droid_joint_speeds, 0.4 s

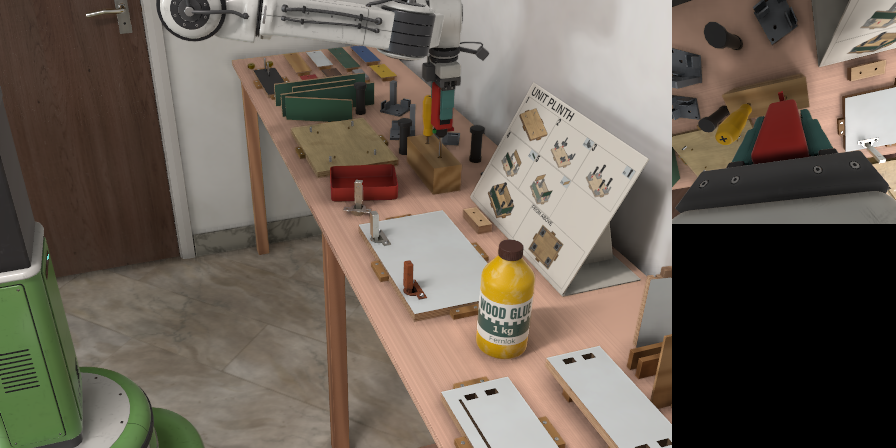R joints 14 79 -99 84 79 -80 -105, 893 223 175, 1 0 -100, -5 -100 0, 46. Torso joints 554. Camera 204 -1327 864, 23 83 -51, 96 -28 -3

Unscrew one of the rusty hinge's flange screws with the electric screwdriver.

[0.14, 0.20, 0.13, 0.27, 0.16, -0.17, 0.09, 0.61, -0.004]
